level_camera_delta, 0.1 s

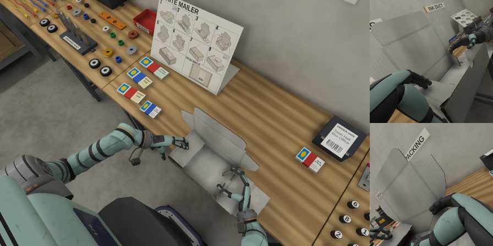R 81 759 182, -74 6 67, 67 -8 74, 61, tips 16 3 105, 17 76 105, 7 77 105. L -99 768 285, 35 92 -18, -90 28 -33, 81, tips 13 11 103, 18 -88 105, 3 -90 106. Base. Camera 1678, -7 88 47, 100 8 0

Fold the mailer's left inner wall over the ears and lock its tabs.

R500505501499500500501t495499500i500500500m497500499 L499503504505508503500t500499500i500498499m499505501 B500500500
